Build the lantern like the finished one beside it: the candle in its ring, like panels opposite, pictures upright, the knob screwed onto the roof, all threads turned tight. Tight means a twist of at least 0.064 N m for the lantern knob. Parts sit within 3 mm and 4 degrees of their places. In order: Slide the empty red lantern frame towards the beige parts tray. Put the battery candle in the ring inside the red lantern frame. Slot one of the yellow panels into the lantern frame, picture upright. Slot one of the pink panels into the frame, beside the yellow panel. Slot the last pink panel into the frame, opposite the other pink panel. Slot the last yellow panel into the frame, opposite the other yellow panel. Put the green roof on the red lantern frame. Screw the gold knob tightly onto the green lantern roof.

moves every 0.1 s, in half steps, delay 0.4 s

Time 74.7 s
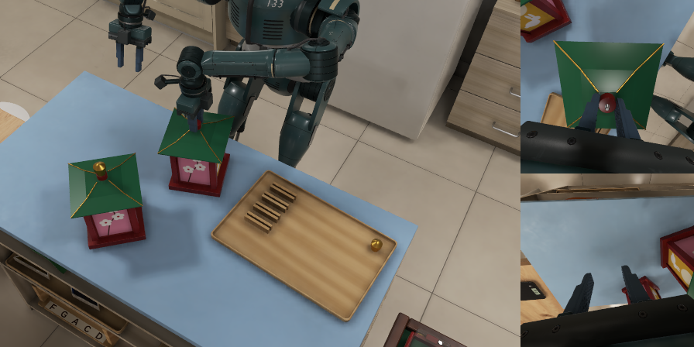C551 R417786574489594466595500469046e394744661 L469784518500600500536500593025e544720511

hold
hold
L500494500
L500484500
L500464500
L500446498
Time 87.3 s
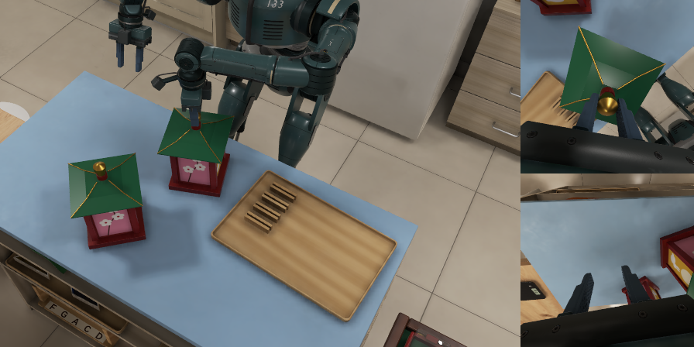C551 R417786574489594466595500469046e394744661 L469777518501600500513500599029e543727509

L498506502502614498500
L498506502502614498500e498510498
L500506502502614498500
L500506502502614498500
L500506502502614498500
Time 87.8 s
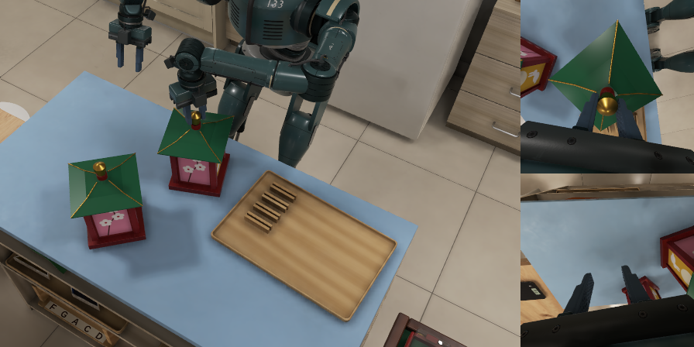C551 R417786574489594466595500469046e394744661 L469777518500600500591500542029e543732508

L500506502502614498500
L500506502502616498500
L500506502502616498500
L500506502502606498500
L500506502502568498500
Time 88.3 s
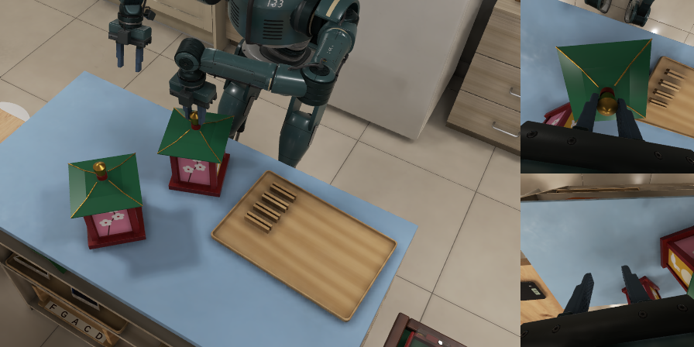C551 R417786574489594466595500469046e394744661 L469777518500600500584500446029e543734507

L500506502502528498500
hold
hold
L500506502502494500510
L500506502500480500500
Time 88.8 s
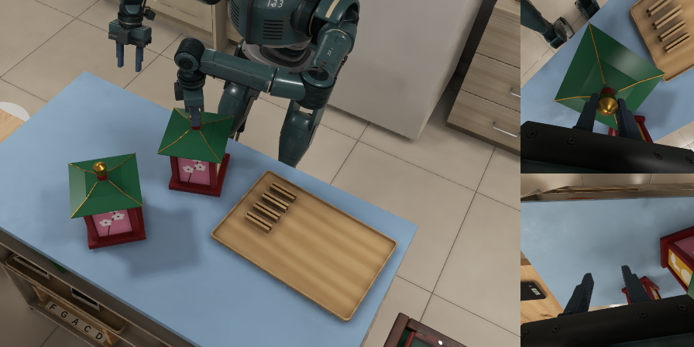C551 R417786574489594466595500469046e394744661 L469777519500600500511500401029e542736507

L502504500500444498500
L500500500500410498500e504488501
L500500500500392500500
L500498500498388500500
L500500500498388500500
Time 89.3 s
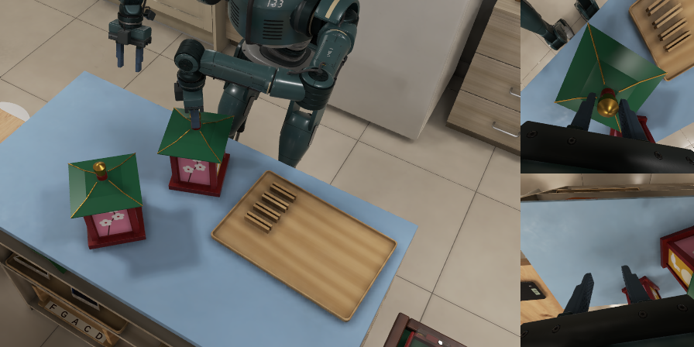C551 R417786574489594466595500469046e394744661 L469778519500600501515501401039e542737507

L500500500500388500500
L500500500500388500500e502488502
L500500498498388500500
L500500500498388500500
L500500502500388500500
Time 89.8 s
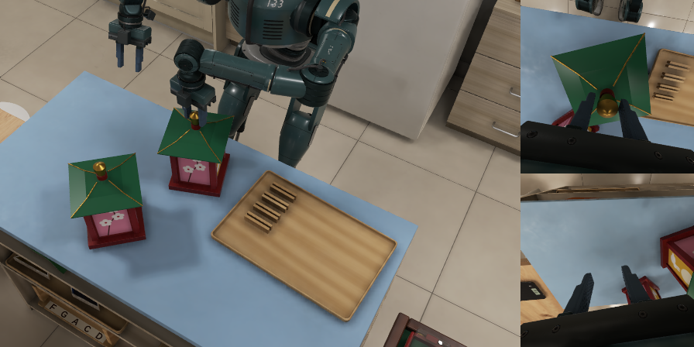C551 R417786574489594466595500469046e394744661 L469778519501600500587499451039e542734507

L500500500500388500500e503484504
L500500498498386500500
L500500500498386500500
L500500500498388500500
L500500500500388500500
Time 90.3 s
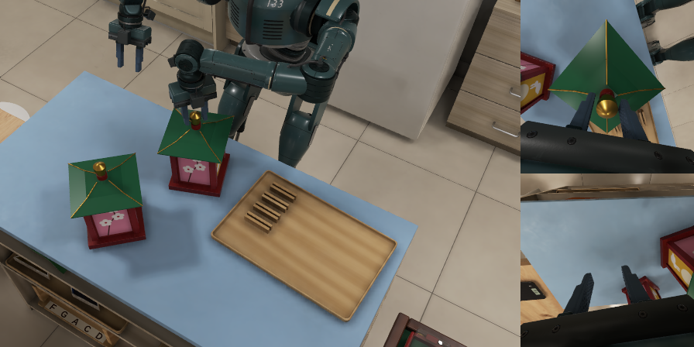C551 R417786574489594466595500469046e394744661 L469778519501600501588499547039e543732508

L500500500500388500500
L500500500498388500500
L500500500498388500500e501478506
L500500500500388500500
L500498500500388500500
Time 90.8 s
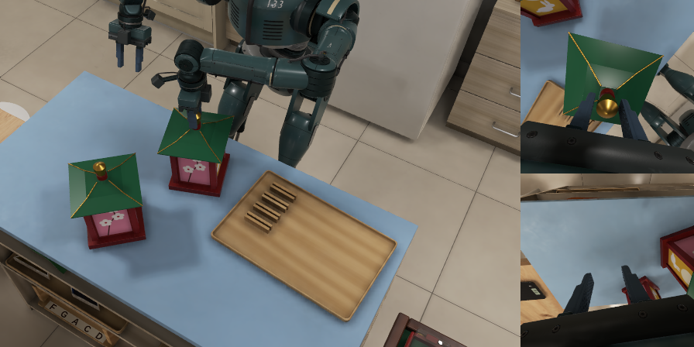C551 R417786574489594466595500469046e394744661 L469778519501600501507499600039e543728509

L500500500500388500500
L500500500498396500500
L500500502500432498500
L500500502
L500500500500496500500
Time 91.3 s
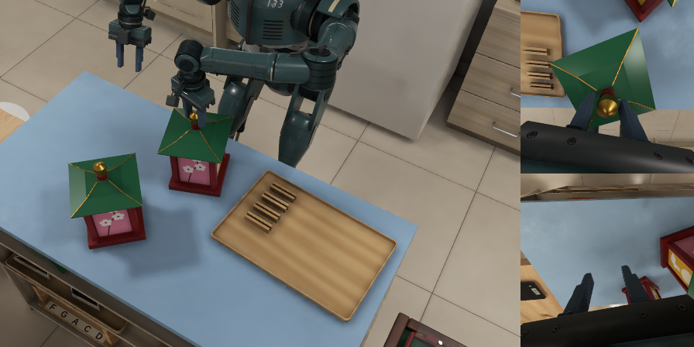C551 R417786574489594466595500469046e394744661 L469778519501600501420500559039e544724510

hold
L500500498500502500483
L500500500500508500500
L500500500500520500500
L500500500500556500500
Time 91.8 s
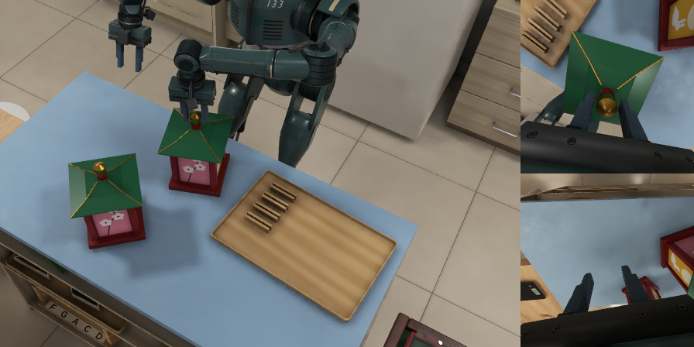C551 R417786574489594466595500469046e394744661 L469778519501600501401501513039e544722510

L500500500500592500500
L500500500502610500492
L500500500502612500500e499512496
L500500500502612500500
L500502500502614500500
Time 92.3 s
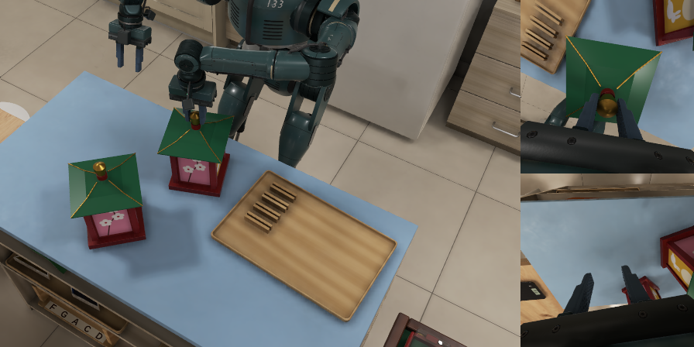C551 R417786574489594466595500469046e394744661 L469778519501600501405501532029e544723510

L500502500502614500500
L500502500502614500500
L500500500502614500500
L500502500502614500500
L500502502504614499500
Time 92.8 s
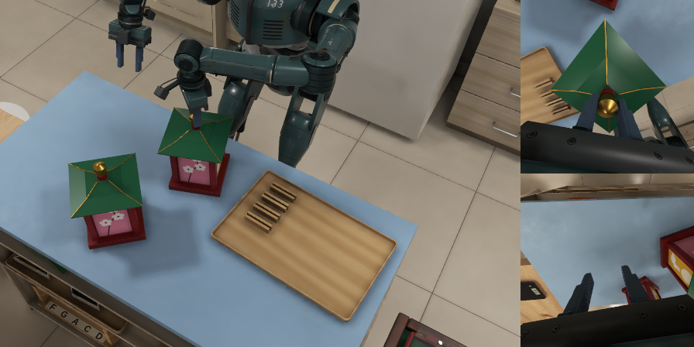C551 R417786574489594466595500469046e394744661 L469778519501600500475500597029e543727509

L500502502504612499500
L500500500502612500500
L500500500502614500500e498508498
L500500500502614498500
L500502500502614498500
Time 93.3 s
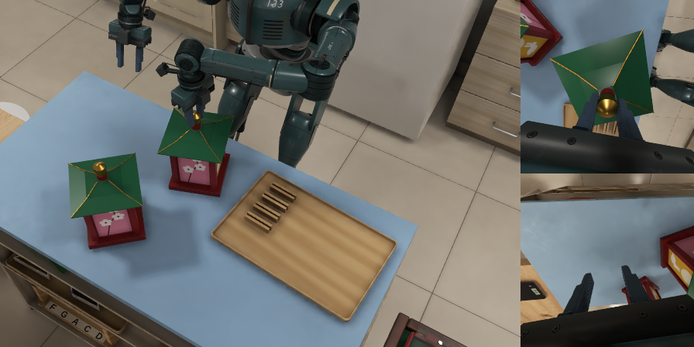C551 R417786574489594466595500469046e394744661 L469778519500600500570500572029e543731508

L500502500502614500500
L500502500502614500500
L500502500502614500500
L498502500500614500500
L498502500500614500500
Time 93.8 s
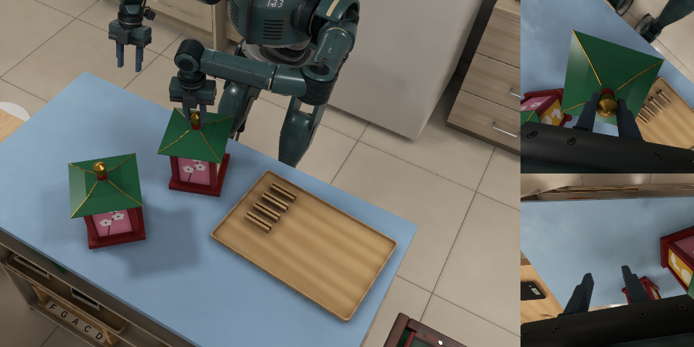C551 R417786574489594466595500469046e394744661 L469778519501600501598499479029e543734507

L498502500502606500500
L498502500502568500500
L498502500500528500500
hold
hold
